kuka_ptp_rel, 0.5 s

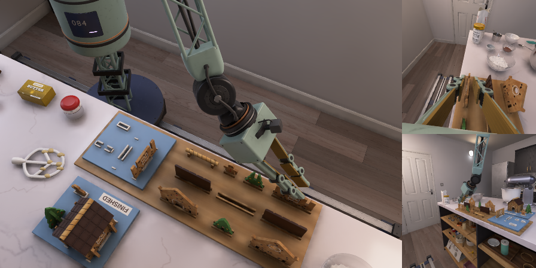R joints -32 57 87 -69 -21 49, 901 683 110, 37 63 -68, 86 -51 0, 26. Torso joints 258. Base. Camera 1246 427 892, -55 2 -84, 4 100 0

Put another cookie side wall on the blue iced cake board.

PTP_REL {A1 0.06, A2 2.40, A3 -0.19, A4 5.07, A5 -0.91, A6 -5.49}
